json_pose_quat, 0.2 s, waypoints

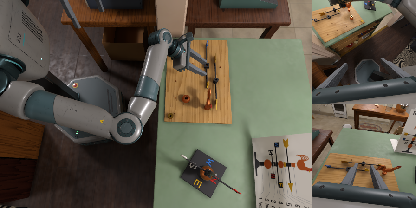R 795 -171 970, 68 -19 -71, -26 -97 1, 48. L 358 59 1129, 7 -43 -90, -64 -71 29, 128. Base. Camera 571 -558 1780, -1 30 -95, 99 -15 -6
{"right": {"position": [0.795, -0.171, 0.970], "rotation": [0.053, 0.916, -0.119, 0.380], "gripper": 0.048}, "left": {"position": [0.358, 0.059, 1.129], "rotation": [0.196, 0.919, -0.324, 0.107], "gripper": 0.128}, "base": [0.000, 0.000, 0.000]}

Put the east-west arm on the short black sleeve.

{"right": {"position": [0.809, -0.117, 0.938], "rotation": [0.044, 0.922, -0.104, 0.370]}}
